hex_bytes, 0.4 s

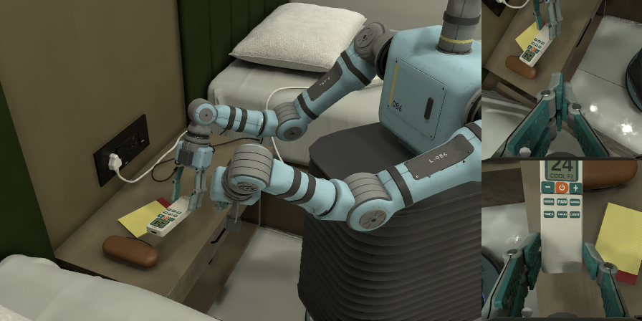R -150 781 984, -22 91 -35, -85 0 52, 52. L -42 614 761, -24 78 58, 97 24 8, 0. Camera 1315, 0 56 83, 100 1 0

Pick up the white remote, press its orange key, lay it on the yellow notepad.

626BC3900664745A0BA63800800800800800800FFF
